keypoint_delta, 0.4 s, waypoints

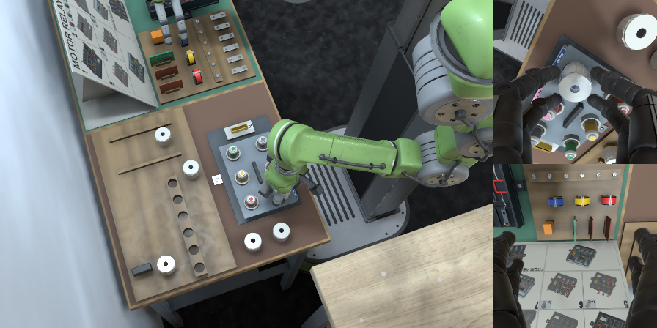R -177 1053 805, 0 100 0, 33 0 -94, 126, tips 18 -74 147, 18 74 147, -18 74 147, -18 -74 147. L 92 1190 421, 0 100 0, -64 0 -77, 32, tips 18 24 147, 18 -24 146, -18 -23 146, -18 24 146. Base. Camera 1261, 1 93 37, 100 -1 0

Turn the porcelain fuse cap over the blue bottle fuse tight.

R500500500501500500501499500 L501501500543499495456499507t500499500i500501499m500500500r500500500 B499500500
